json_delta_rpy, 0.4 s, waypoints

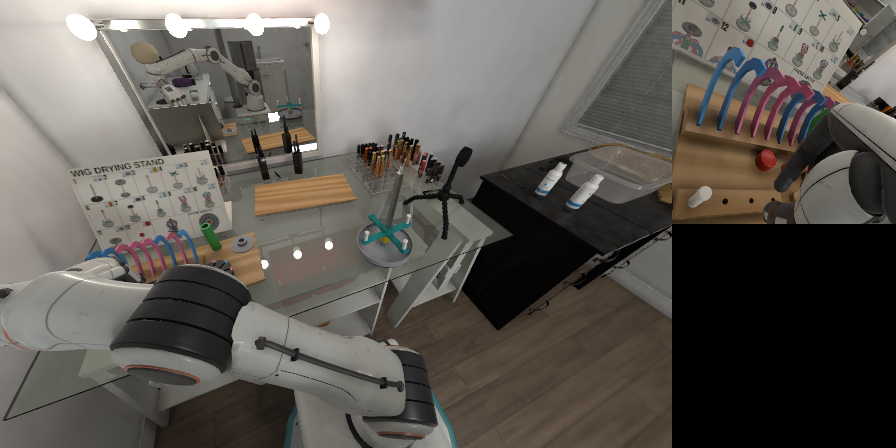R 465 536 88, 3 -14 -99, 88 -47 9, 3, tips 21 48 177, 22 84 178, 9 62 106, -14 57 94, -31 55 85. Base. Camera 18 131 631, 68 -25 -69, -34 -94 0

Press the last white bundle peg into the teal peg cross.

{"arm": {"position": {"x": 2.3, "y": 71.7, "z": -9.6}, "rotation": {"roll": 0.9, "pitch": -0.4, "yaw": 4.3}, "thumb": {"thumb_x": 0.0, "thumb_y": -0.2, "thumb_z": 0.0}, "index": {"index_x": 0.3, "index_y": 0.2, "index_z": 0.3}, "middle": {"middle_x": -0.1, "middle_y": -0.1, "middle_z": -0.9}, "ring": {"ring_x": 0.0, "ring_y": 0.0, "ring_z": 0.1}, "little": {"little_x": 0.3, "little_y": 0.0, "little_z": 0.1}}, "base": {"forward": 0.1, "left": 0.0, "turn_left": 0.0}}
